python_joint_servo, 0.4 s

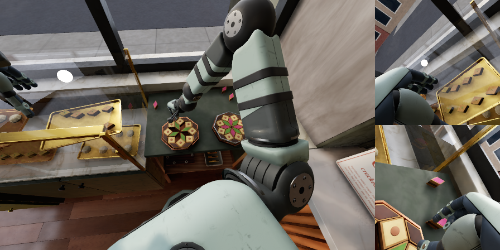R joints 131 14 13 118 10 23 -14, 504 -179 52, 0 2 -100, 99 12 0, 20, tips 12 17 104, 12 62 105, 5 36 62, -8 34 55. L joints 163 30 54 105 66 -26 -19, 471 166 393, 0 0 -100, -100 0 0, 81, tips 13 10 103, 18 -89 104, 3 -89 105, -11 -90 102. Torso joints 837. Base. Head -30 58. Camera 114 -35 615, 46 -26 -85, -50 -87 0
right.servo_j([2.282, 0.253, 0.221, 2.068, 0.166, 0.408, -0.248])
right.gripper.move(0.020)
right.move_thumb(0.012, 0.017, 0.104)
right.move_index(0.012, 0.062, 0.105)
right.move_middle(0.005, 0.036, 0.062)
right.move_ring(-0.008, 0.034, 0.055)
left.servo_j([2.848, 0.516, 0.939, 1.826, 1.155, -0.450, -0.340])
left.gripper.move(0.081)
left.move_thumb(0.013, 0.010, 0.103)
left.move_index(0.018, -0.089, 0.104)
left.move_middle(0.003, -0.089, 0.105)
left.move_ring(-0.011, -0.090, 0.102)
torso.move(0.837)
base.move(0.000, 0.000, 0.000)
head.move(-0.522, 1.014)

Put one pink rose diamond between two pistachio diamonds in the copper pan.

right.servo_j([2.170, 0.309, 0.147, 1.783, -0.043, 0.181, -0.587])
left.servo_j([2.850, 0.517, 0.940, 1.829, 1.157, -0.451, -0.339])
